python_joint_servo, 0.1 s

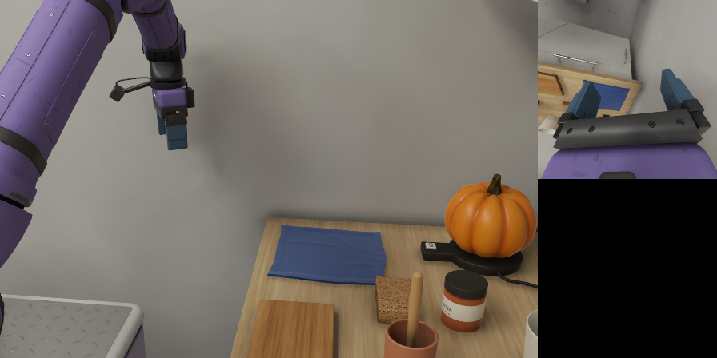R joints -65 40 30 84 -24 61 75, 314 621 229, 3 2 -100, -42 91 0, 94. Camera 639 -560 617, -10 92 -37, 99 11 1
arm.servo_j([-1.129, 0.704, 0.522, 1.466, -0.412, 1.060, 1.309])
arm.gripper.move(0.094)

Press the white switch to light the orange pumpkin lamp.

arm.servo_j([-1.051, 0.726, 0.543, 1.450, -0.451, 1.060, 1.137])
